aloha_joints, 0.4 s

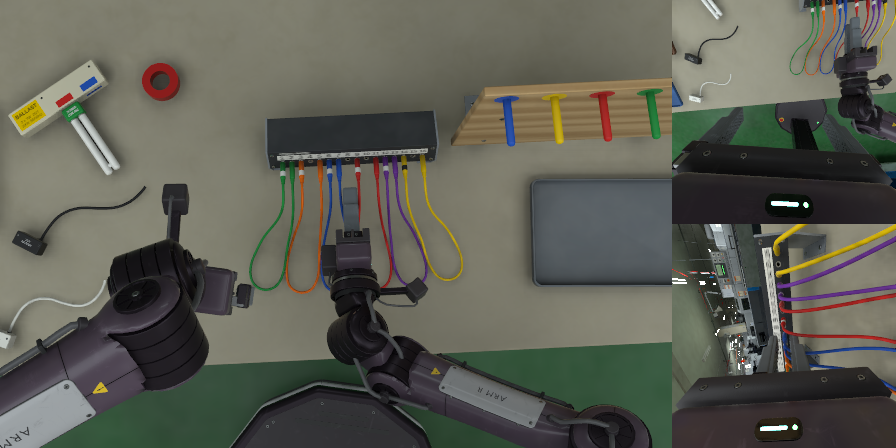R joints 54 19 -103 89 42 -56 149, 593 45 109, 92 17 -34, -34 -7 -94, 15. L joints 148 40 -130 113 -76 39 153, 434 207 347, 0 0 -100, 0 -100 0, 110. Torso joints 780. Camera 433 37 1296, 10 2 -99, 13 -99 -1
[2.579, 0.692, -2.266, 1.975, -1.324, 0.677, 2.671, 1.00, 0.939, 0.338, -1.792, 1.553, 0.725, -0.981, 2.601, 0.14, 0.780]

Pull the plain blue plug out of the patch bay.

[2.577, 0.693, -2.266, 1.977, -1.322, 0.674, 2.673, 1.00, 0.860, 0.268, -1.647, 1.383, 0.612, -0.861, 2.597, 0.14, 0.781]
